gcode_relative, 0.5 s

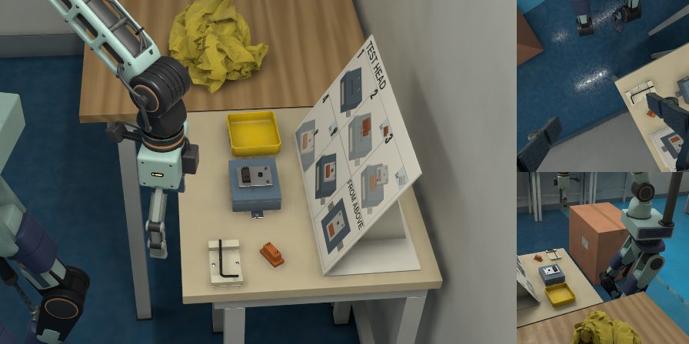R 453 -131 1048, 0 0 -100, 0 100 0, 138. Base. Camera 696 -1074 2082, -8 72 -69, 99 13 3

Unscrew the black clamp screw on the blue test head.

M100 (base) 33.1 42.9 0.0
